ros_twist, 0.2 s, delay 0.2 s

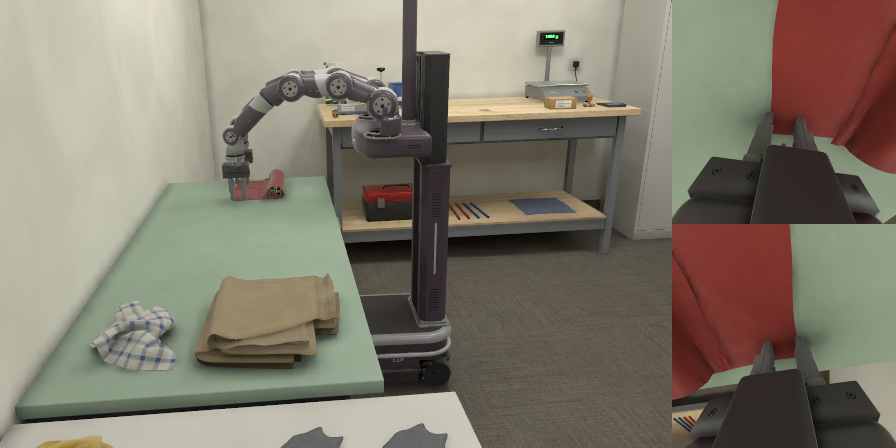R 593 -108 163, 1 0 -100, 100 4 1, 31. L 583 121 163, -1 0 -100, -100 -4 1, 31. Base. Camera 301 2228 759, -3 -95 -32, -100 4 -2

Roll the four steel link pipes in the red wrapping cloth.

right_twist: {linear: {x: -0.013, y: -0.003, z: -0.002}, angular: {x: -0.01, y: 0.00, z: 0.00}}
right_gripper: {position: 0.021}
left_twist: {linear: {x: -0.014, y: 0.002, z: -0.001}, angular: {x: 0.00, y: -0.03, z: 0.00}}
left_gripper: {position: 0.021}
cmd_vel: {linear: {x: 0.000, y: 0.000}, angular: {z: 0.00}}
